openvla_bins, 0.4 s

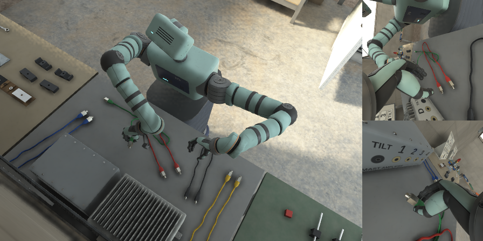R -222 85 1189, -10 52 85, -95 -30 8, 14, tips 13 25 104, 20 50 105, 6 52 105. L 57 134 1075, -43 68 60, 60 71 -38, 33, tips 13 -16 104, 20 -63 106, 5 -62 105. Base. Camera 1141, 9 -53 -85

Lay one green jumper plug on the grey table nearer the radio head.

152 165 130 135 92 69 1 128 128 128 128 128 128 128 128 128 128 128 128 128 128 128 106 128 128 128 128 128 128 128 128 128 128 128 128
